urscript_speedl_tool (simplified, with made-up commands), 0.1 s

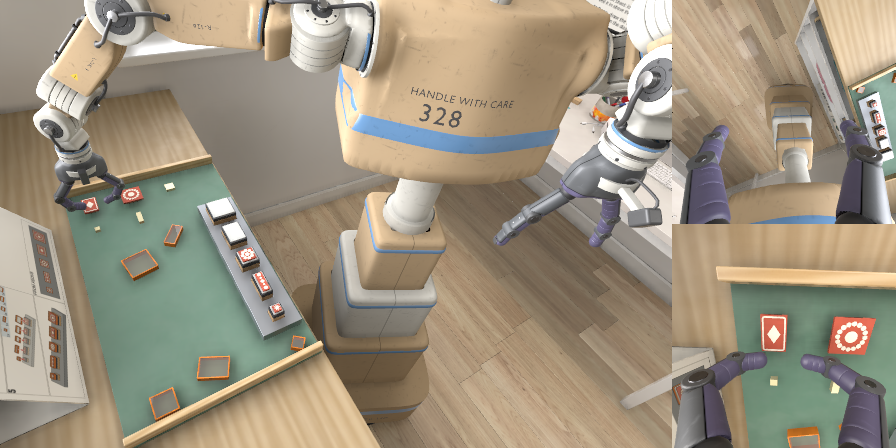R -445 733 649, -1 100 0, 86 1 52, 34, tips 0 -26 130, 0 25 130. L 362 381 362, 0 100 0, -100 0 -10, 126, tips 0 75 146, 0 -74 147. Base. Camera 767, 11 74 67, 99 -15 0

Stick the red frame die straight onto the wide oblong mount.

right: speedl(in_tool([0.041, -0.053, 0.004, 0.09, 0.03, 0.00]), a=5)
right: rq_move(185)
right: set_thumb([0.000, 0.000, 0.000])
right: set_index([0.000, 0.000, 0.000])
left: speedl(in_tool([0.004, 0.001, 0.001, 0.00, 0.00, 0.00]), a=5)
left: rq_move(0)
left: set_thumb([0.000, 0.000, 0.000])
left: set_index([0.000, 0.000, 0.000])
set_base([0.000, 0.000, 0.00])
